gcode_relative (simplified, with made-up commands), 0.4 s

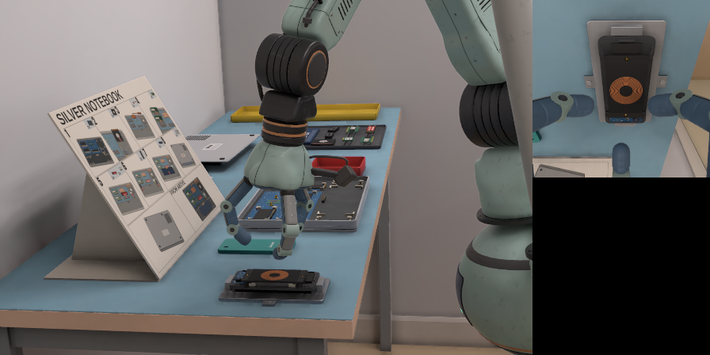R 253 352 66, 17 2 -99, 36 93 8, 55, tips 0 -36 137, 31 17 137, -31 18 137. Base. Camera -124 1361 435, 34 -91 -24, -94 -34 -5

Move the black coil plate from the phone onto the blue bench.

G91 G1 X-2.8 Y4.3 Z-8.2 A0.0 B0.0 C0.0 S55.4
